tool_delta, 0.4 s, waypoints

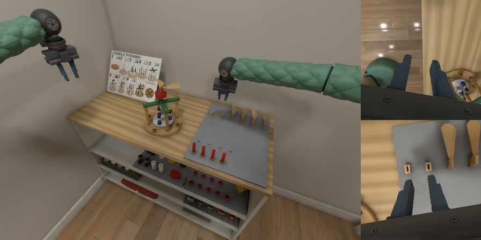R 233 482 757, 10 94 32, 95 1 -31, 24. L -485 322 675, 0 100 0, 63 0 78, 31. Base. Head 11 40. Camera 644, 0 65 76, 100 0 0

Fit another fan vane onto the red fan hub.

R505571557496499511500 L499499501 B500500500
